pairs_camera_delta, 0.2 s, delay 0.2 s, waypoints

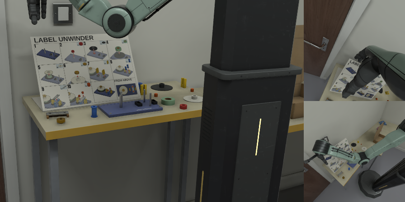R -426 -301 1440, -5 95 31, -28 -31 91, 115, tips 19 -13 148, 27 125 149, 5 126 150, -16 126 145. Base. Camera 1372, 4 -95 -31

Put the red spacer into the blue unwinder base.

position x=+0 y=+1 z=-7 rotation rx=+0.5 ry=+0.0 rz=+0.0 index index_x=+0 index_y=+0 index_z=+0 middle middle_x=+0 middle_y=+0 middle_z=+0 ring ring_x=+0 ring_y=+0 ring_z=+0 | base forward=-93 left=-10 turn_left=+12.9
